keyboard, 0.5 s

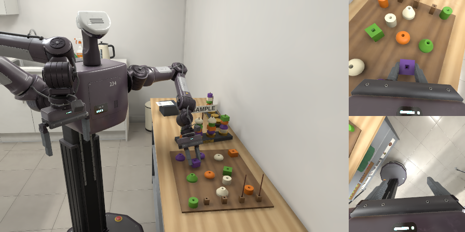R -301 384 684, 0 100 0, -62 0 -78, 110. L 119 666 1047, 25 82 -52, -90 0 -44, 37. Base. Camera 702, 1 38 92, 100 -3 0

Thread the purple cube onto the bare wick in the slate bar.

L> d38 r81 w55 q6 x10
